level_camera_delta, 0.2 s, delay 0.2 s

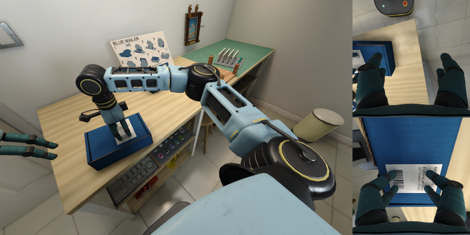R -223 387 294, 0 100 0, -52 0 85, 57, tips 18 -37 131, 19 36 131, -19 37 131, -19 -37 131. L -394 298 117, 4 100 3, -85 5 -52, 112, tips 19 66 131, 19 -66 131, -19 -66 131, -19 66 131. Base. Head -36 47. Camera 1275, 0 73 68, 100 0 0

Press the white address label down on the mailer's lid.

R501508500501500500501t500500500i500500500m500500500r500500500 L501500499500500500500t500500501i500501500m500500500r500501500 B500500500
